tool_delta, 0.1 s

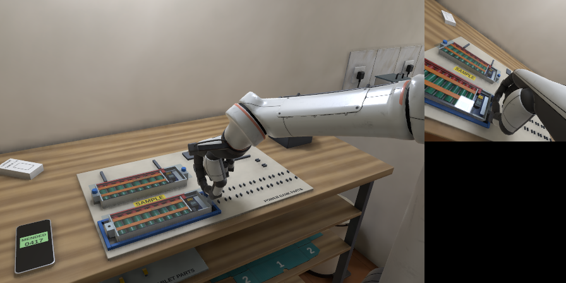R 11 497 703, -1 100 1, -39 -1 92, 0, tips 24 58 152, 28 74 155, 8 62 97, -14 58 86, -30 57 78. Base. Camera 1360, 2 45 89, 100 -4 0

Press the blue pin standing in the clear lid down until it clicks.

R499497520501500500500t503520490i503481489m501501496r500501497l500501497 B500500500
